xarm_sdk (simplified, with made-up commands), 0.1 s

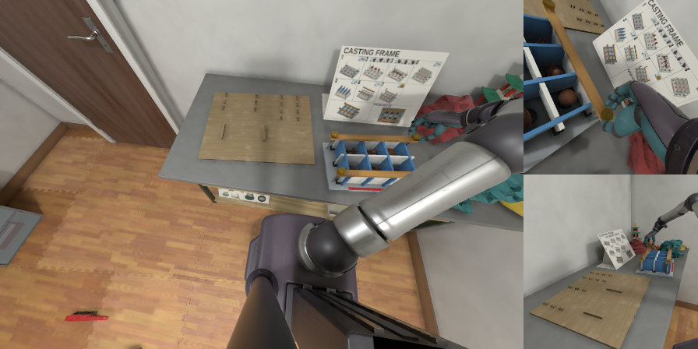R 532 -388 122, -1 -1 -100, 77 63 -1, 29, tips 15 25 124, 24 69 126, 7 69 126, -10 40 66, -21 39 59. Base. Camera 4 160 672, 44 6 -90, 14 -99 0
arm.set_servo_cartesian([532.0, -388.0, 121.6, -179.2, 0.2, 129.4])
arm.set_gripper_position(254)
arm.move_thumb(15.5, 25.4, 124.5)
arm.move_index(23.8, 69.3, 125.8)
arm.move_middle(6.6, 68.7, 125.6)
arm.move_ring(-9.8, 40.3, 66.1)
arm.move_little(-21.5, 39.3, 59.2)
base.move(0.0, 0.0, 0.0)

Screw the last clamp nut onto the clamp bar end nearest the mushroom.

arm.set_servo_cartesian([532.1, -388.8, 119.5, -179.8, -0.1, 159.0])
arm.set_gripper_position(199)
arm.move_thumb(14.5, 27.3, 124.1)
arm.move_index(24.1, 65.4, 125.4)
arm.move_middle(6.6, 65.1, 125.5)
arm.move_ring(-9.9, 40.4, 66.0)
arm.move_little(-21.2, 39.6, 59.0)
base.move(0.0, 0.1, 0.0)
